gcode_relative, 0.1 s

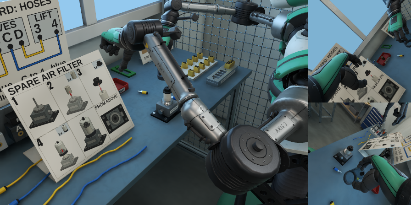R 539 -74 151, 1 0 -100, 5 100 0, 46, tips 16 16 124, 24 76 125, 6 77 125, -10 41 58, -21 40 53. L 559 233 291, 41 -13 -90, -70 59 -40, 50, tips 15 -14 125, 23 -79 126, 6 -79 125, -10 -40 66, -21 -39 59. Base. Camera 159 839 627, 35 -75 -56, -91 -42 -1

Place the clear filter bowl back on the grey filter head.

T1 G91 G1 X-7.2 Y12.8 Z14.2 A-0.2 B-0.2 C6.0 S30.9
T1 M100 (little) -0.5 0.9 -1.3
T2 G91 G1 X0.0 Y0.0 Z0.0 A0.0 B0.0 C0.0 S50.1
